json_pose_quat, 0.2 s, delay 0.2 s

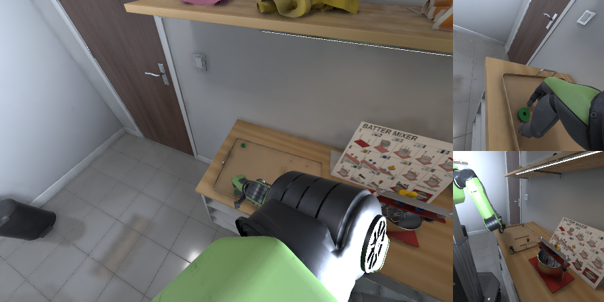R 294 -283 30, 0 0 -100, 96 -28 0, 26, tips 15 18 124, 15 75 125, 7 43 74, -10 40 66. Base. Head -41 53. Camera 106 -49 739, 46 -40 -80, -65 -76 0
{"arm": {"position": [0.294, -0.283, 0.030], "rotation": [0.001, -0.800, -0.601, 0.001], "gripper": 0.026, "thumb": [0.015, 0.018, 0.124], "index": [0.015, 0.075, 0.125], "middle": [0.007, 0.043, 0.074], "ring": [-0.010, 0.040, 0.066]}, "base": [0.000, 0.000, 0.000], "head": [-0.713, 0.919]}

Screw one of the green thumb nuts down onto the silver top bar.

{"arm": {"position": [0.295, -0.283, 0.019], "rotation": [-0.001, -0.797, -0.604, 0.000], "index": [0.015, 0.076, 0.125], "ring": [-0.010, 0.040, 0.067]}, "base": [0.000, 0.000, 0.001], "head": [-0.711, 0.919]}
